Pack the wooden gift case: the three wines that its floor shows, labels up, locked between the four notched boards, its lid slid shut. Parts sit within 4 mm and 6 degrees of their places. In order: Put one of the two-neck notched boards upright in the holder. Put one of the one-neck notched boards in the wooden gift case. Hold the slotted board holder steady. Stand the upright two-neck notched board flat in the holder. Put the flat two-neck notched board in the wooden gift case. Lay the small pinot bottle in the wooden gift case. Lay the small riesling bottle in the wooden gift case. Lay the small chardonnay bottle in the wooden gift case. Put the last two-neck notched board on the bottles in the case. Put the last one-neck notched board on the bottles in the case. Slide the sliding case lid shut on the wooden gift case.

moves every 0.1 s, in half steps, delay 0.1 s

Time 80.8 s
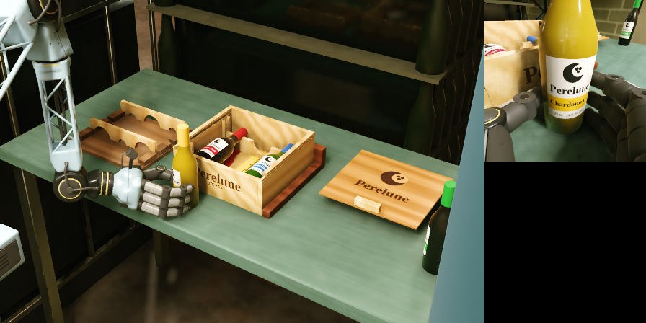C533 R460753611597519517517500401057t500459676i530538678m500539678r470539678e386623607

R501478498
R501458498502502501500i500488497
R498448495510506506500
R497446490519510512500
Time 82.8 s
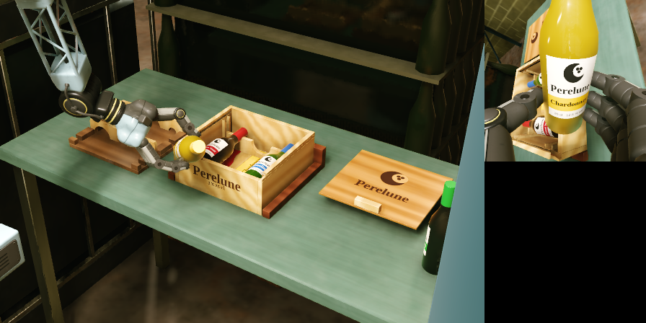C533 R464719606582558507455570444057t500459676i530538678m500539678r470538678e388574558

R512476507529518514500
R512476507529518514500
R514476508529518514500
R515480510526518515500
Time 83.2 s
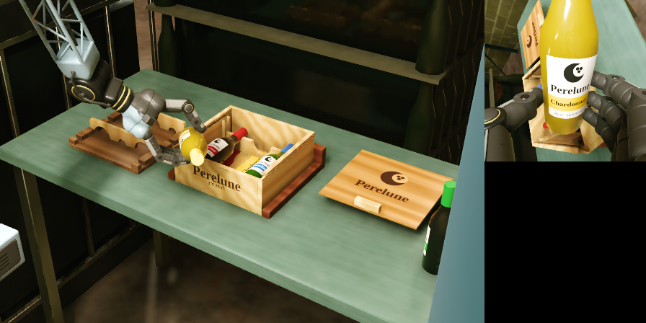C533 R467714608576564509441574468057t500459676i530539678m500539678r470539678e388570550

R516480513526516515500
R517480516529518514500
R517482516529518514500
R520484519528516516500
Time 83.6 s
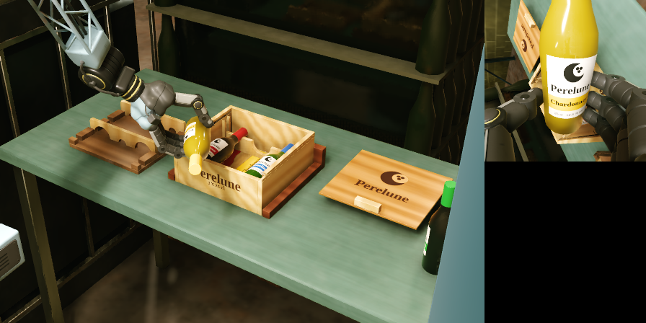C533 R470711611570570514430571494057t500459676i530539678m500539678r470539678e388567544

R522484520528516516500
R522484520528518516500
R523488522528516517500
R526490526527516519500
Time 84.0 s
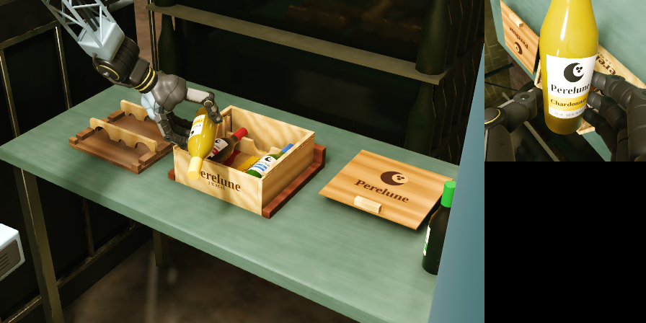C533 R475708616564574521423561518057t500459676i530539678m500539678r470539678e389567541

R529490529527516519500
R531492532527516519500
R530496533526514521500
R533498537523512522500
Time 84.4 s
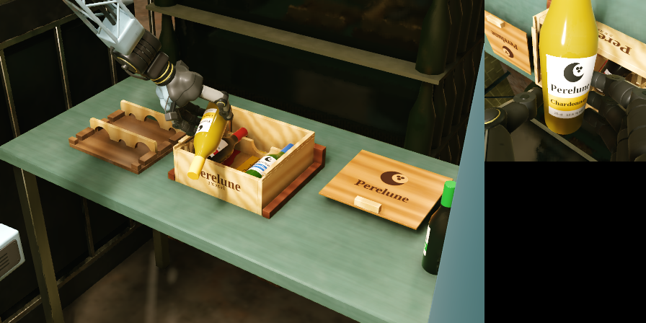C533 R481707623555578529419543539057t500459676i530539678m500539678r470539678e394568539

R531500536520510521500
R529500531516508519500
R526502527512506518500
R526502527510506517500
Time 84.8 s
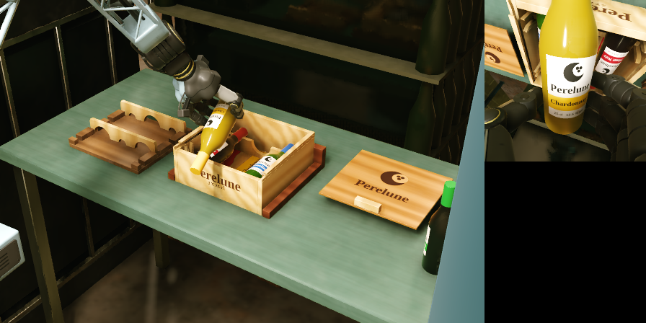C533 R488708631546581537417524550057t500459676i530538678m500539678r470538678e404571537

R523506529508504518500
R522504530508504518500
R527504530508504518500
R530510538506502522500
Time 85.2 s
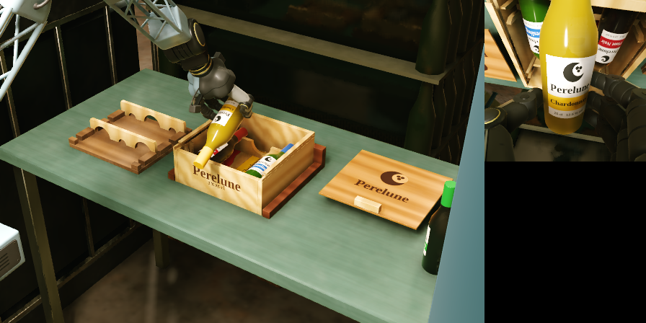C533 R493709637537584540417510555057t500459676i530538678m500539678r470538678e420578530

R536514544505502526500
R541516544502502529500
R540518546497500529500
R537520547493498527500
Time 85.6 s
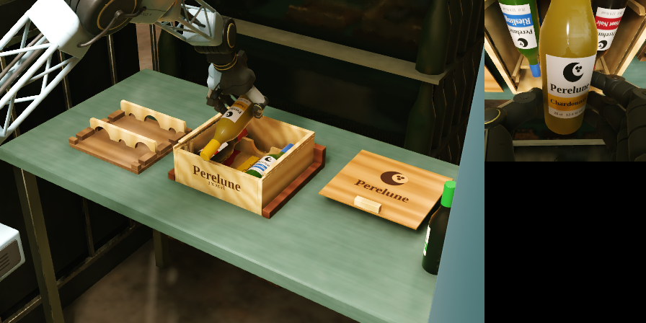C533 R501713646521589541418493557057t500459676i530538678m500539678r470538678e440593525

R537526547488496525500
R534528544483494526500
R528528539483494521500
R521522528485496516500
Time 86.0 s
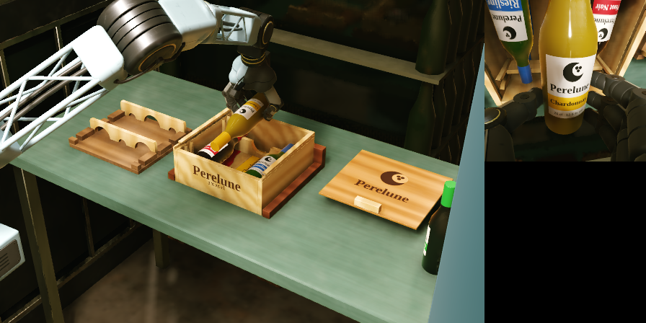C533 R508719656501595532418482555057t500459676i530538678m500539678r470538678e455615533

R511512515488498508500e511552543
R504502506e505524519
hold
hold
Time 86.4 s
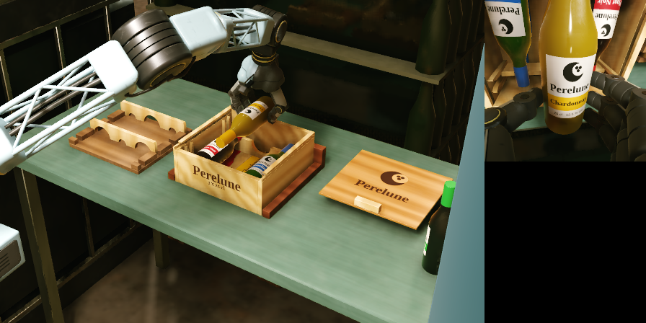C533 R510722659495596526418481555057t500459676i530538678m500539678r470538678e458627542

hold
hold
R498514499497502503500e507520503
R498532499e517536500
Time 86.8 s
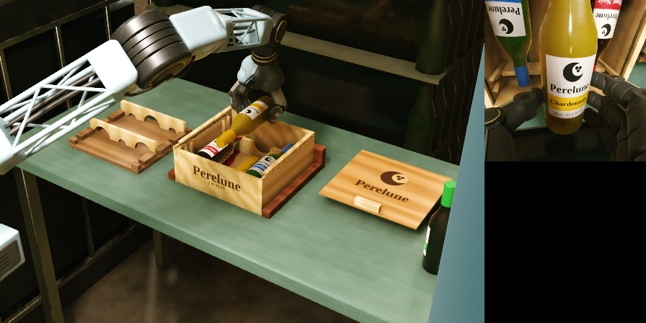C533 R510722659496596526419481555057t500459676i530538678m500539678r470538678e458627542

R500552500497500503500
R498562499
R496568500
R498568499
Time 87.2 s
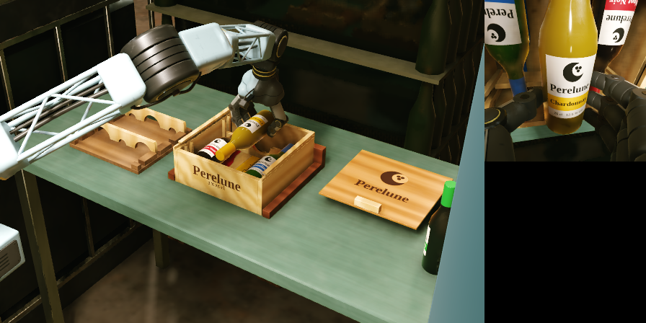C533 R510735659494597525419481556057t500459676i530538678m500539678r470538678e461634543

R501556498
R501544498
R498532499
R498524499
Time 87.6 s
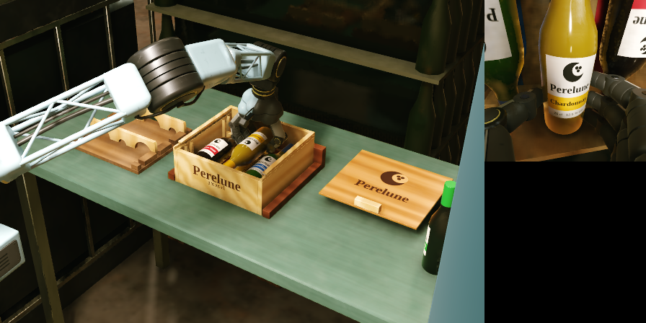C533 R510747659494597525419481556057t500459676i530538678m500539678r470538678e463641544

R500512500
R501502498
hold
hold
R501504498t500511498i500494499m500493499r500494499
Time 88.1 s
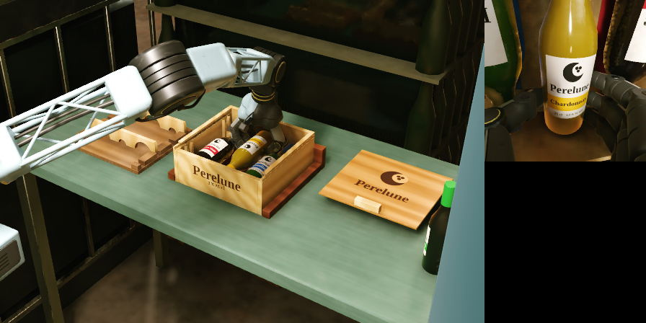C533 R510750659494597525419481555057t500459676i530539678m500539678r470539678e464643544

R500506500t500499500i500499500m500499500r500499500
Ri500501500m500501500r500501500
Rt500499500
Ri500501500m500501500r500501500
Rt500499500i500501500m500501500r500501500
Rt500496500i500503500m500503500r500503500
R501500498i500503500m500503500r500503500
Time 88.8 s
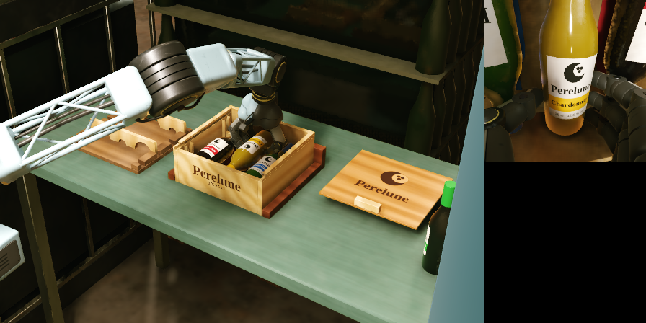C533 R510750659494597525419481556061t500457676i530541678m500541678r470541678e464643545

R501494498499500497500r500503500
R500488500497500497500i500502500m500501500r500501500
R500480500497500497500
R500476500497500497500
